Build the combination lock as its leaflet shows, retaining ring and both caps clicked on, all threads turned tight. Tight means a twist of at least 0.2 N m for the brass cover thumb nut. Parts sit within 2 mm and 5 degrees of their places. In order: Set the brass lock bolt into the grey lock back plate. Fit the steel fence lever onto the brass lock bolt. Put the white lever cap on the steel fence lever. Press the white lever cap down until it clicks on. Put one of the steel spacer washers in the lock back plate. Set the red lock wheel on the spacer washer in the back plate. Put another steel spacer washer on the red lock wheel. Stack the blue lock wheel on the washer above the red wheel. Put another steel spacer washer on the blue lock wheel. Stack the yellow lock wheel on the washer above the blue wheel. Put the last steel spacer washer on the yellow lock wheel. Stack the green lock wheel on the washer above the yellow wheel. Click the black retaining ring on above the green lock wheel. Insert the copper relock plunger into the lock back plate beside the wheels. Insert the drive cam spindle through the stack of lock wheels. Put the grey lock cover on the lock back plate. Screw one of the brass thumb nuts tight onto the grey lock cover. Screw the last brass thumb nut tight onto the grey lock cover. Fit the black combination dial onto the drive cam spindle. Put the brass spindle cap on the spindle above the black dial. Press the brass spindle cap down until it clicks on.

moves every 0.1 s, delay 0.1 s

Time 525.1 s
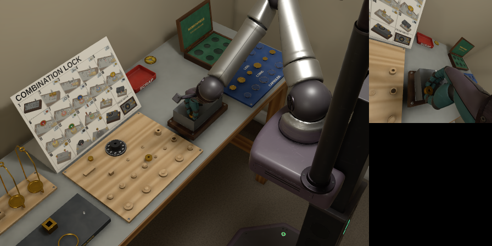C546 R508799553499600499477500597017t514530624i524561625m507563625r490541557l479541552e572690570

R501500499500567499500
R501500499500567499500e468529500
R501500499500567499500r500502499
R501500500500567499500
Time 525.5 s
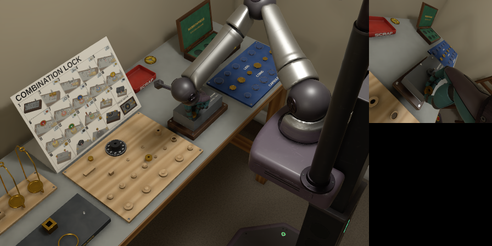C546 R508799553499600500551500586017t514531624i524562626m506563625r490542557l478542551e558699570

R501500500499567499500e487514499
R501500500499566500500
R501500500500566500500
R501500500500566500500
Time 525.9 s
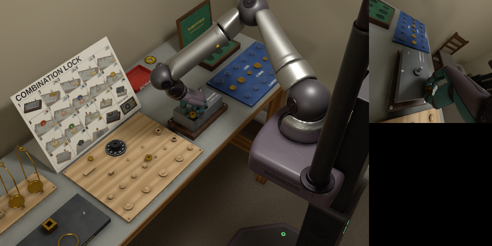C546 R508799553500600500597500526017t514531624i524562626m506563625r490543556l478542551e554705570

R501500500499566500500
R501500500499566500500
R501500500499566500500e537515514
R501500500500566500500
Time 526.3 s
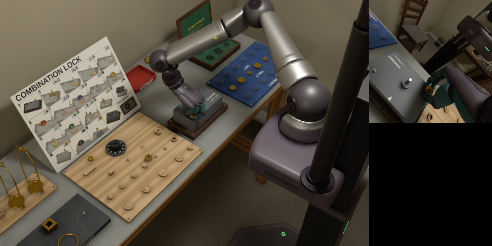C546 R508799553500600500587500452017t515531624i524562626m506563625r490543556l478542551e559709573

R501500500500566500500
R501499499500566501500e555502509
R501499499500566501500t504516495i498491497
R501499499499566501500
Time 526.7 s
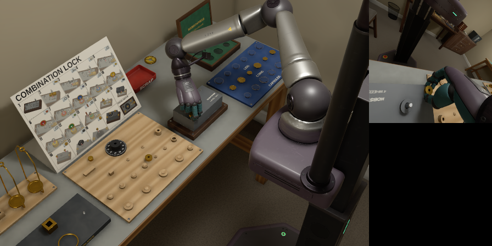C546 R509799553500600501530501404017t515531624i524562626m506563625r490543556l478542551e574711577

R501500499499566501500
R501500500500566501500
R501500499500566500500e549475489
R501499499500566500500
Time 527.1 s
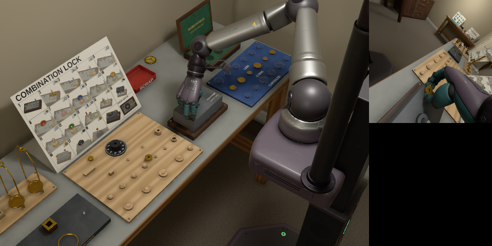C546 R509799553500600501455501411017t516531624i524562626m506563625r490543556l478542551e593707577

R501500499500566501500e518453481
R501500498500564501500
R501500498500558501500t502516495
R500499499500546501500
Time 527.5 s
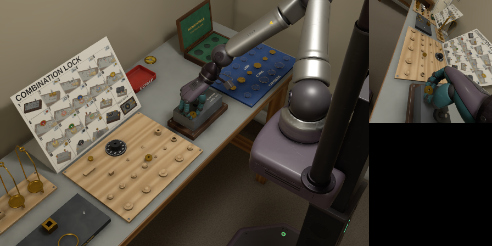C546 R509799553501600500406501466017t515531624i524562625m506563625r490543556l478542551e600692571

R500499500501529501500
hold
hold
hold
